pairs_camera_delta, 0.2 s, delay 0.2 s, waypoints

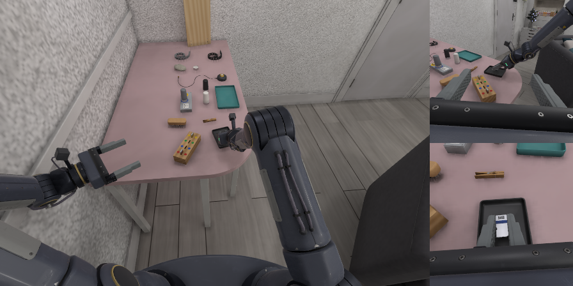R 43 -46 961, -27 -16 95, 94 -25 22, 18. L -265 32 614, 77 -40 49, 62 62 -48, 96. Camera 736, 0 -65 -76

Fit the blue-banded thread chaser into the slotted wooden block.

R: position x=+2 y=-18 z=-19 rotation rx=+3.9 ry=-5.4 rz=-3.3 grip=-18 | L: position x=+18 y=-15 z=+29 rotation rx=-8.1 ry=+1.6 rz=-1.3 grip=-40
